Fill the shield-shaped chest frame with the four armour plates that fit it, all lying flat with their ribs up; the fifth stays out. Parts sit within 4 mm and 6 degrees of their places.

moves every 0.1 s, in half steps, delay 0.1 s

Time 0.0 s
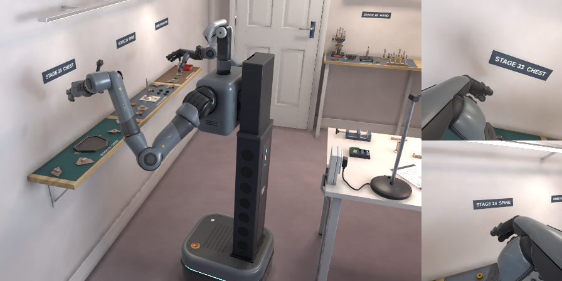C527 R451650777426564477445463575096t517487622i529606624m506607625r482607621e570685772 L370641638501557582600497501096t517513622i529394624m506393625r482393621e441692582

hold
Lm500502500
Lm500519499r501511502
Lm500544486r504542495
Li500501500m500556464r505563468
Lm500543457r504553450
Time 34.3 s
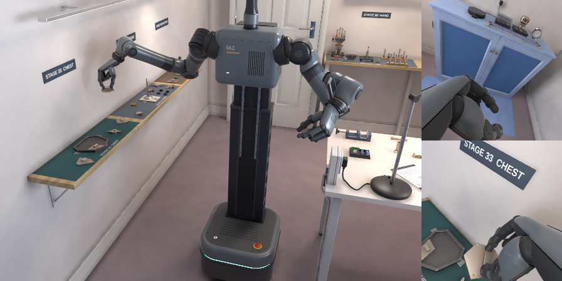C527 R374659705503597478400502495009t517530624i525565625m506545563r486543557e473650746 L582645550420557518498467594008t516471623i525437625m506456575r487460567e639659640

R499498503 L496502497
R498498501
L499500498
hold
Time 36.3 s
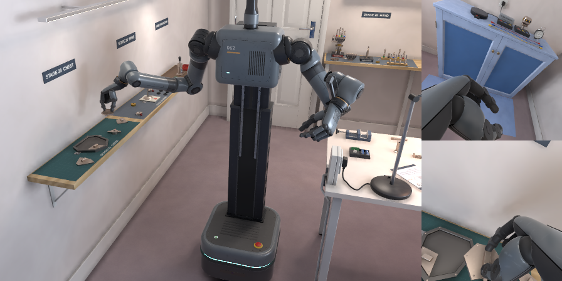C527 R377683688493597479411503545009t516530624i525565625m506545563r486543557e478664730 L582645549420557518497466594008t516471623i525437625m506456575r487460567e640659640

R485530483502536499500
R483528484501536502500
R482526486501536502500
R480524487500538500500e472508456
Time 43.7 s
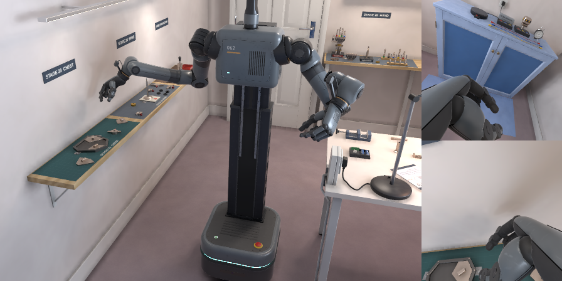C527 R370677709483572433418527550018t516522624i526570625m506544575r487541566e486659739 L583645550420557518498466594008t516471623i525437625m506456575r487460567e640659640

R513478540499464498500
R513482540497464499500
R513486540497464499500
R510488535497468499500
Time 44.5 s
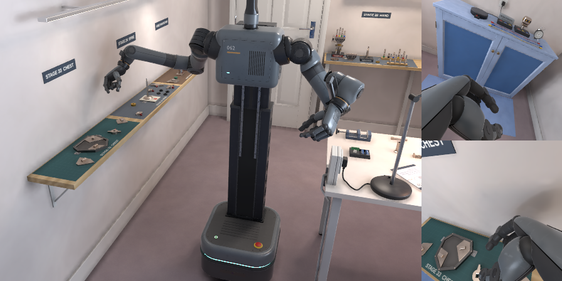C527 R376671724515571431405528509018t516522624i526570625m506544575r487541566e482645752 L582645549420557518498466594008t516471623i525437625m506456575r487460567e640659640

hold
hold
B498500500
B493500500
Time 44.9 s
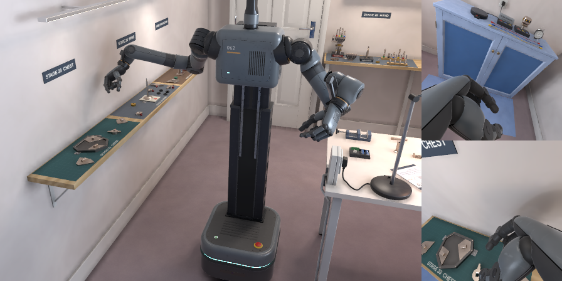C527 R376671724515570431404528507018t516522624i526570625m506544575r487541566e481645752 L583645549420557518497466594008t516471623i525437625m506456575r487460567e640659640

B486500500
B478500500
B470500500
B462500499
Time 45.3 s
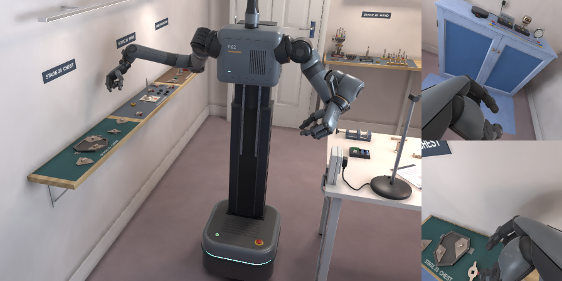C527 R378671730515571431404528507018t516522624i526570625m506544575r487541566e482645758 L584646556420557518497466594008t516471623i525437625m506456575r487460567e641659646

B456500499
B450500500
B446500500
B441500500
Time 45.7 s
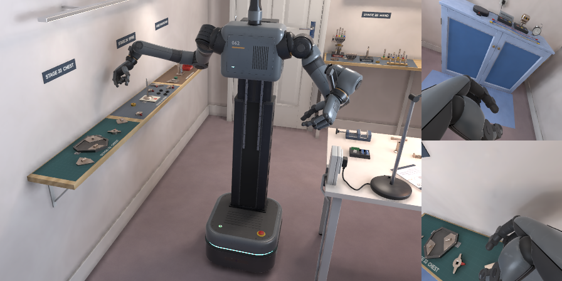C527 R383671750515571431404528507018t516522624i526570625m506544575r487541566e487645776 L590645576420557518497466594008t516471623i525437625m506456575r487460567e646659664

B437500500
B433500501
B430500501
B428500501
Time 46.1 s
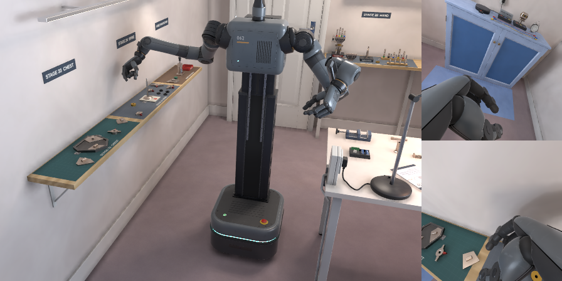C527 R390671777515571431404528507018t516522624i526570625m506544575r487541566e494645802 L597645602420557518497466594008t516471623i525437625m506456575r487460567e653659690

B428500500
B429500500
B430500500
B432500501
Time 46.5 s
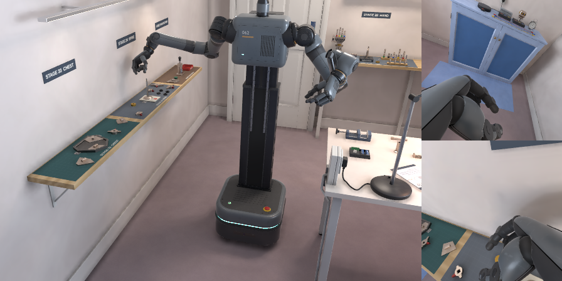C527 R399671811515570431404528507018t516522624i526570625m506544575r487541566e504645839 L607645637420557518497466594008t516471623i525437625m506456575r487460567e663659728

B434500501
B438500500
B443500500
B448500500
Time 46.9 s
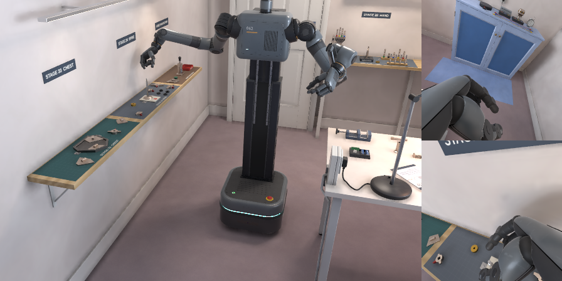C527 R407671837515570431404528507018t516522624i526570625m506544575r487541566e511645865 L614645663420557518497467594008t516471623i525437625m506456575r487460567e670659754

B452500500
B459500500
B466500500
B474500501
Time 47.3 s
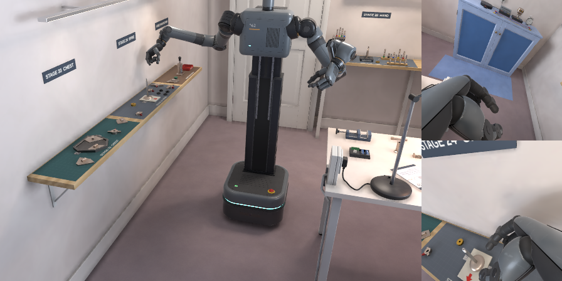C527 R411671855515570431404528507018t516522624i526570625m506544575r487541566e516645883 L619645681420557518497467594008t516471623i525437625m506456575r487460567e675659772

B481500501
B488500500
B495500498
B499500489
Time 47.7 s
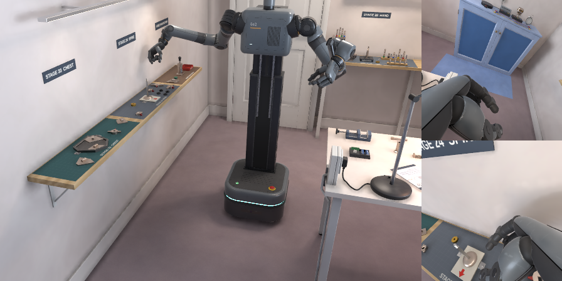C527 R413671860515570431404528507018t516522624i526570625m506544575r487541566e518645889 L620645687420557518497467594008t516471623i525437625m506456575r487460567e677659778

B501500472
R501500502 L496500497 B501500453
R501500506 B500500440
B500500436
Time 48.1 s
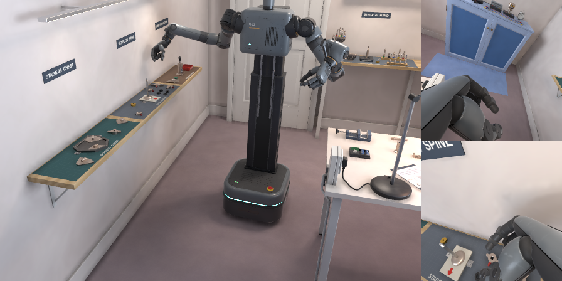C527 R416671876509571430405528516018t516522624i526570625m506544575r487541566e522645893 L606645683422557525506466594008t516471623i525437625m506456575r487460567e673659771

B500500440
L500500500 B500500451
B500500466
L502502499 B500500485
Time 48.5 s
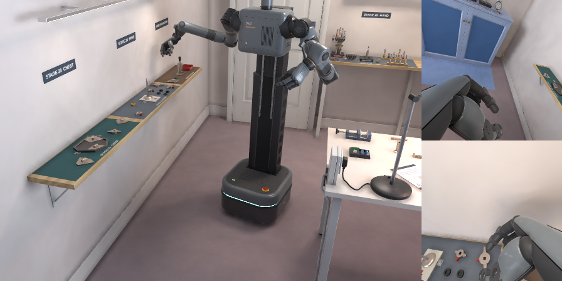C527 R427671906496570429410528533018t516522624i526570625m506544575r487541566e536645905 L579645682428557539523466591008t516471623i525437625m506456575r487460567e659659754

R498500496 L504500500
R498500496
hold
hold
